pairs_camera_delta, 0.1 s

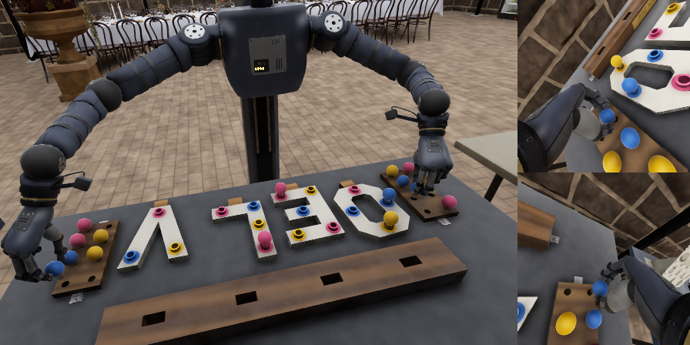R -436 199 595, 5 82 57, -24 56 -79, 26, tips 15 26 124, 24 67 125, 6 67 125, -9 40 59, -21 40 53. L 434 37 765, 7 82 57, 21 -57 80, 25, tips 15 -26 124, 24 -66 125, 6 -67 125, -10 -40 59, -21 -41 53. Base. Camera 553, -6 -82 -57

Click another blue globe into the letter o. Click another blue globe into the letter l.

R: position x=+15 y=-36 z=-13 rotation rx=-0.1 ry=-2.0 rz=-1.4 grip=-15 thumb thumb_x=+1 thumb_y=+6 thumb_z=-1 index index_x=+0 index_y=-6 index_z=-1 middle middle_x=+0 middle_y=-1 middle_z=+0 ring ring_x=-1 ring_y=+1 ring_z=-1 little little_x=+0 little_y=+1 little_z=-1 | L: position x=-2 y=-17 z=-11 grip=-15 thumb thumb_x=+0 thumb_y=-4 thumb_z=-1 index index_x=+0 index_y=+2 index_z=-1 middle middle_x=+0 middle_y=+1 middle_z=+0 ring ring_x=+0 ring_y=-2 ring_z=+0 little little_x=+0 little_y=+0 little_z=+1 | base forward=+0 left=+0 turn_left=+0.0
